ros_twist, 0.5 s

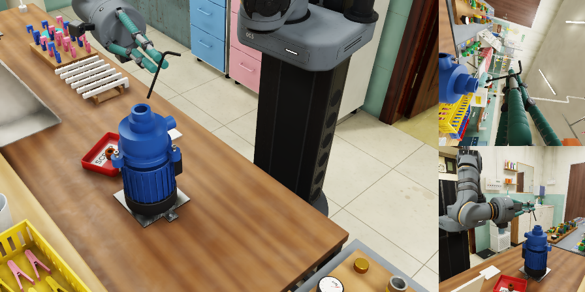R 573 81 321, 27 96 0, -80 22 55, 10. Base. Camera 1048 639 732, -58 -50 -64, -66 75 1

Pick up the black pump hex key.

twist: {linear: {x: 0.008, y: -0.003, z: -0.019}, angular: {x: 0.00, y: 0.00, z: 0.00}}
gripper: {position: 0.000}
cmd_vel: {linear: {x: 0.000, y: 0.000}, angular: {z: 0.000}}
